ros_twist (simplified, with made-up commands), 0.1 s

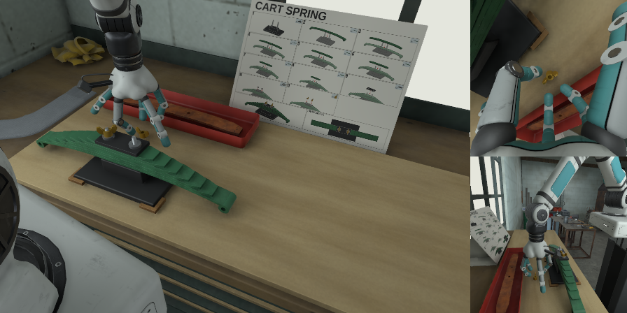R 520 298 57, 0 0 -100, 100 -1 0, 45, tips 0 -30 147, 113 -36 129, 18 24 146, -18 25 146, -112 -36 129. Base. Camera 62 -237 546, 65 38 -66, 52 -85 2

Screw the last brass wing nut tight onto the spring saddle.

twist: {linear: {x: 0.002, y: 0.009, z: -0.080}, angular: {x: 0.04, y: 0.01, z: 0.26}}
gripper: {position: 0.038}
thumb: {thumb_x: 0.000, thumb_y: 0.024, thumb_z: 0.000}
index: {index_x: 0.000, index_y: 0.000, index_z: 0.000}
middle: {middle_x: -0.015, middle_y: -0.021, middle_z: 0.000}
ring: {ring_x: 0.016, ring_y: -0.016, ring_z: -0.001}
little: {little_x: -0.013, little_y: 0.002, little_z: -0.003}
cmd_vel: {linear: {x: 0.000, y: 0.000}, angular: {z: 0.00}}
